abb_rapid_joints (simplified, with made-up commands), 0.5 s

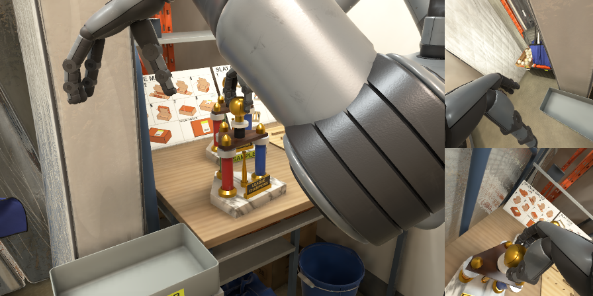R joints 143 44 -115 125 91 -59 113, 492 40 269, 1 1 -100, 99 -16 1, 48, tips 17 12 123, 26 77 125, 6 76 125, -14 43 56. L joints 100 147 -60 123 -84 100 -132, 291 441 408, 0 -1 -100, -64 -77 1, 96, tips 17 13 122, 29 -106 123, 6 -107 125, -18 -107 121. Torso joints 603. Base. Camera -162 645 509, 71 -59 -38, -65 -76 -3
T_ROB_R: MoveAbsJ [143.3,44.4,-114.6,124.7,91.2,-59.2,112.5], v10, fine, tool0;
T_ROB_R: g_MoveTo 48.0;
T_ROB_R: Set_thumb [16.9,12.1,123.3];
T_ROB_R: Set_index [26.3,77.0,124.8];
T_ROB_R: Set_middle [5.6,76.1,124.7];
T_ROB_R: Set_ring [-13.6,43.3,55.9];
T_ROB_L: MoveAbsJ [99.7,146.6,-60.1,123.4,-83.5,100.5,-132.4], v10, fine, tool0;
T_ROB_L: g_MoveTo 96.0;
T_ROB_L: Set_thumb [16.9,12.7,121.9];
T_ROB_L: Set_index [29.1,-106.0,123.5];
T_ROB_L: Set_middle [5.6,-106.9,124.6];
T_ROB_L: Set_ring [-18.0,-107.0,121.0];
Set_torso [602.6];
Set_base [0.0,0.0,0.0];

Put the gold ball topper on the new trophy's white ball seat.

T_ROB_R: MoveAbsJ [144.2,28.0,-111.8,106.8,115.8,-81.6,138.5], v150, fine, tool0;
T_ROB_R: g_MoveTo 32.6;
T_ROB_R: Set_thumb [18.2,21.6,122.6];
T_ROB_R: Set_index [26.2,71.9,124.3];
T_ROB_R: Set_middle [5.6,71.3,123.8];
T_ROB_R: Set_ring [-13.4,42.5,56.2];
T_ROB_L: MoveAbsJ [99.8,146.6,-60.1,123.5,-83.5,100.4,-132.4], v10, fine, tool0;
